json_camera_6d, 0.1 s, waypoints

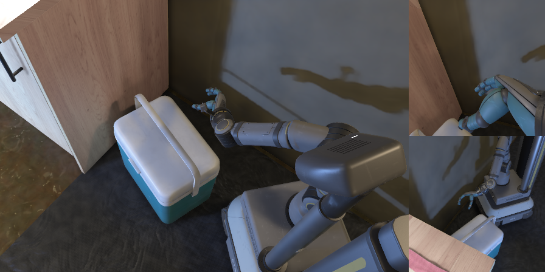R -6 -119 1296, -70 -17 70, 60 -67 44, 62, tips 13 2 105, 18 77 105, 3 77 105. Camera 1638, 7 -47 -88
{"arm": {"position": [-0.006, -0.119, 1.296], "rotation": [-0.391, -0.725, -0.567, 0.600, -0.668, 0.441], "gripper": 0.062, "thumb": [0.013, 0.002, 0.105], "index": [0.018, 0.077, 0.105], "middle": [0.003, 0.077, 0.105]}}

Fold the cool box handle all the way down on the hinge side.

{"arm": {"position": [-0.038, -0.063, 1.306], "rotation": [-0.511, -0.724, -0.464, 0.576, -0.689, 0.441], "gripper": 0.063, "thumb": [0.012, 0.002, 0.104], "index": [0.018, 0.077, 0.106], "middle": [0.003, 0.077, 0.105]}}
